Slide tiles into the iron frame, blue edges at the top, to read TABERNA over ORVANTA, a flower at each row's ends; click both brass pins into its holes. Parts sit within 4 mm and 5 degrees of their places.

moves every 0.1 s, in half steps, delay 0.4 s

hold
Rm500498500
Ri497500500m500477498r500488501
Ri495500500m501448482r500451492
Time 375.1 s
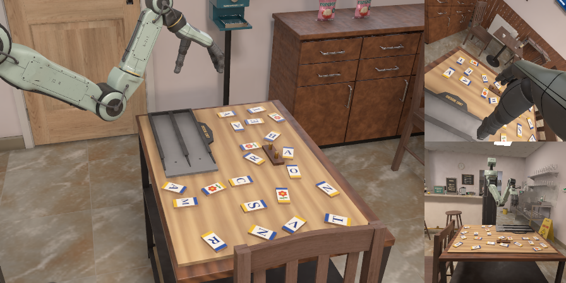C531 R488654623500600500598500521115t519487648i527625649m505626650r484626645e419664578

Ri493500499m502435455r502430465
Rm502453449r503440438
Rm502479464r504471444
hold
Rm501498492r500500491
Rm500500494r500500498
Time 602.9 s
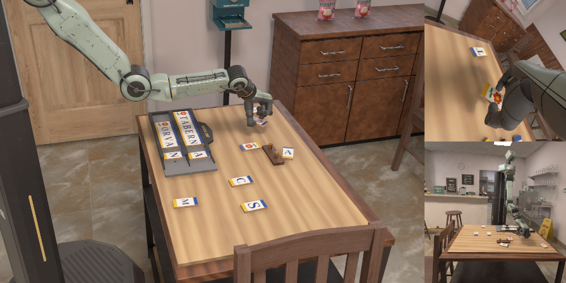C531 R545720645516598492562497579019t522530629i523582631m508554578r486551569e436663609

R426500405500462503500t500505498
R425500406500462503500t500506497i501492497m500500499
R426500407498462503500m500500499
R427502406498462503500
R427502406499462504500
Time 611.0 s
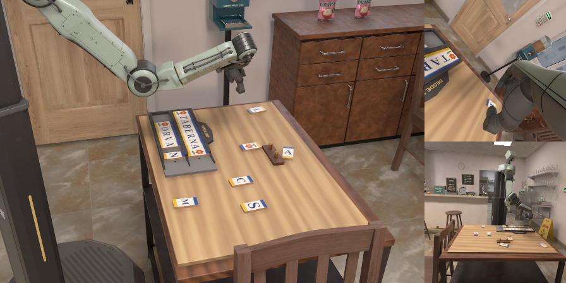C531 R527682658522596518467490594031t522521630i521591632m508553590r487548579e449651611

R550450571499496492500
R542458558
R537464549499498494500
R529472535499498494500
R520482524501498496500
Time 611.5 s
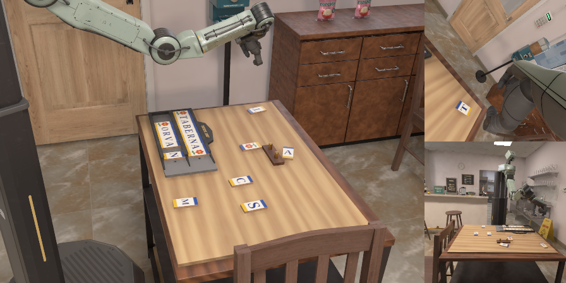C531 R542668680525595517463494593031t522521630i521591632m508553590r487548579e462632622

R510492510
hold
R501500498
hold
hold
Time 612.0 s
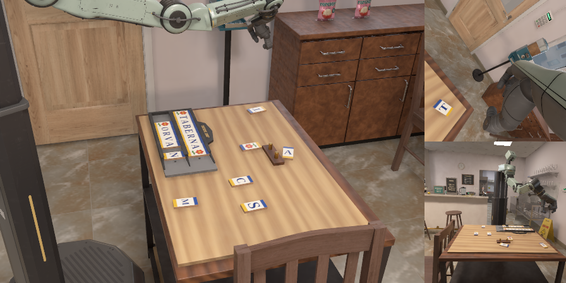C531 R551658693529594517460496592031t522521630i521591632m508553590r487548579e470610630

R500504500
R500514500e500512500
R500524500e500526500
R500532500e500536500
R500538500e500538500
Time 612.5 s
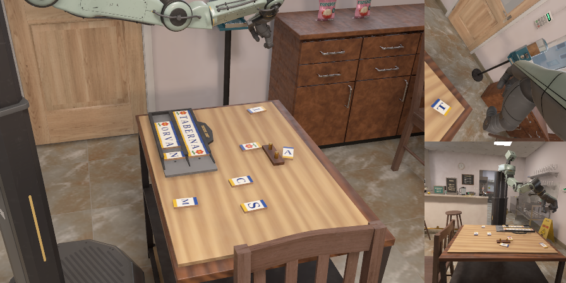C531 R551658692529594517460496592031t522521630i521591632m508553590r487548579e469610630

R500546500e500538500
R500548500e500538500
R500542500e500538500
R500534500e500538500
R500536500e500538500
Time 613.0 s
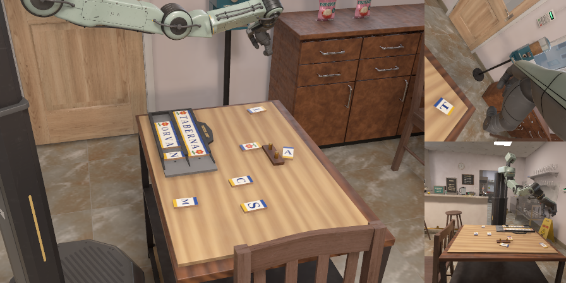C531 R551669692529594517460496592031t522521630i521591632m508553590r487548579e469619630

R500536500e500538500
R500538500e500538500
R500536500e500538500
R500540500e500538500
R500540500e500540500
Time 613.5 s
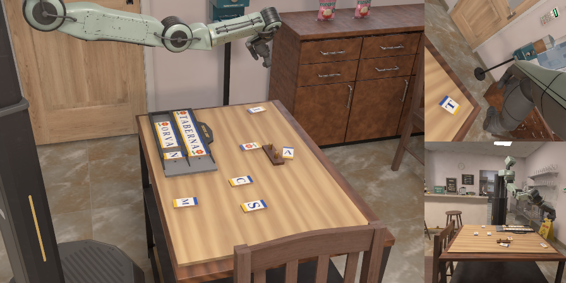C531 R551680692529594517460496592031t522521630i521591632m508553590r487548579e469630630

R500540500e500542500
R500542500e500542500
R500540500e500540500
R500538500e500540500
R500536500e500540500
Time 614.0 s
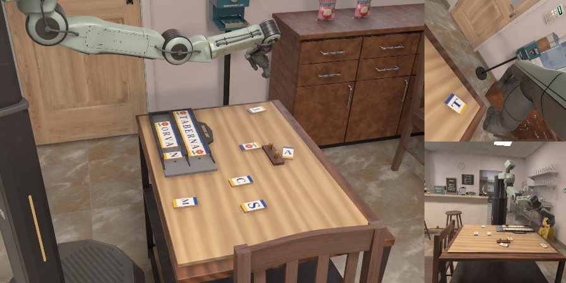C531 R551691692529594517460496592031t522521630i521591632m508553590r487548579e469641630

R500538500e500542500
R500542500e500544500
R500546500e500544500
R500546500e500544500
R500544500e500544500
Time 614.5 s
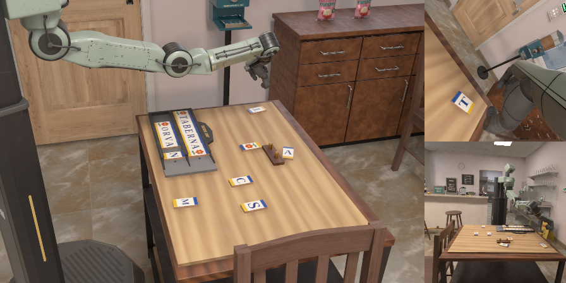C531 R551702692529594517460496592031t522521630i521591632m508553590r487548579e470652630

R499544502e500544500
R499540502e500544500
R500536500e500544500
R498530499e500540500
R498522499e500528500
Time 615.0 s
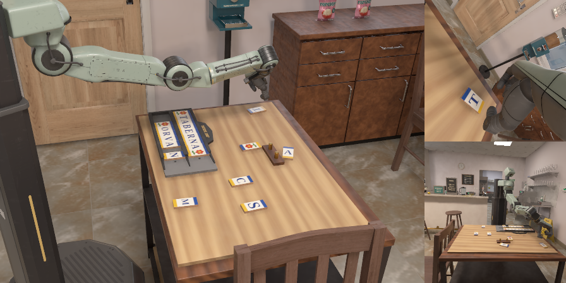C531 R551715693529594517460496592031t522521630i521591632m508553590r487548579e470665630

R500512500e500514500
hold
hold
hold
hold
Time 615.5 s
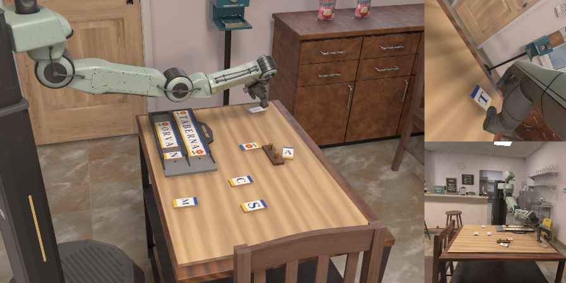C531 R551722692529594517460496592031t522521630i521591632m508553590r487548579e469673630

R498522499
R497540498
R497544498
R498536499501500498500
R498528499
R500518500
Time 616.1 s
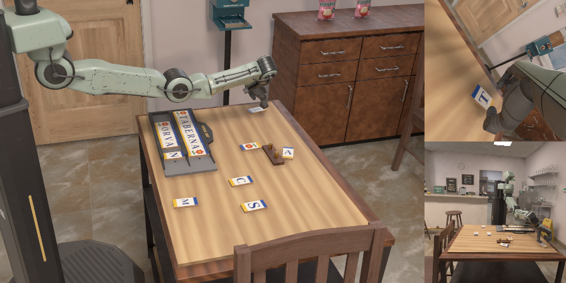C531 R551725692529594517460496592031t522521630i521591632m508553590r487548579e469675630

R500516500
Rt500499502
hold
hold
Rt501503499i501496498
